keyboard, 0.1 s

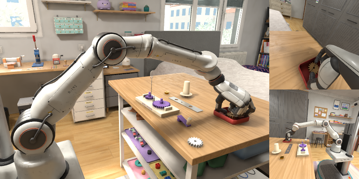R 451 383 770, 13 97 21, 86 0 -51, 27, tips 23 33 156, 24 97 156, 9 64 90, -14 60 80, -31 60 72. Base. Camera 393, 0 32 95, 100 0 0

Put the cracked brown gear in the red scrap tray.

> x1 thumb 0 -3 1 index 0 3 0 middle 0 0 2
